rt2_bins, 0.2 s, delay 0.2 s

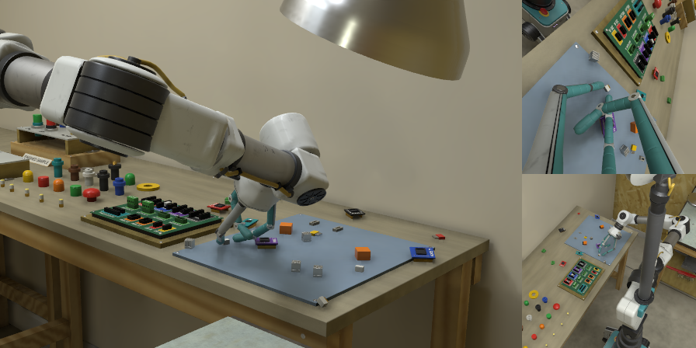R 431 -363 24, 21 67 -71, 93 8 35, 41, tips 0 -18 200, -38 -22 123, -16 9 200. Base. Camera -448 -1244 418, 72 66 -22, 67 -74 2

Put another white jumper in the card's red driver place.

0 128 128 128 128 128 128 196 128 128 127 128 128 128 128 128 128 128 128 128
